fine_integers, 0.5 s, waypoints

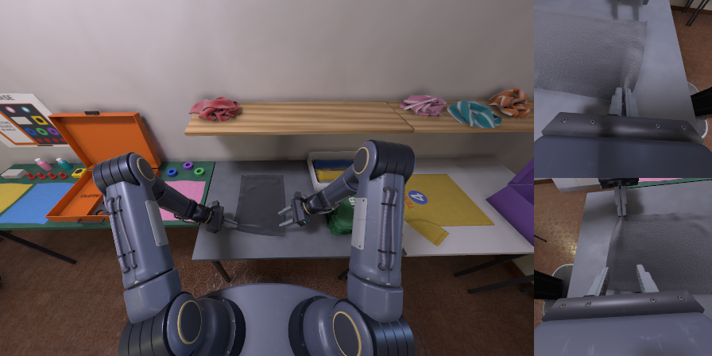R 442 -65 68, -4 74 -67, 100 5 0, 49. L 439 152 21, 3 -75 -66, -100 -4 0, 4. Base. Head 0 48. Camera 52 1 774, 67 0 -74, 0 -100 0
44248,-6537,6850,-16788,-17551,-7465,4891,43868,15230,2119,17642,-16867,7921,405,0,0,0,19,8368

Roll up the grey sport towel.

44166,-6580,6910,-16787,-17552,-7466,4891,44266,16231,2119,17632,-16848,7961,0,5,1,0,45,8361
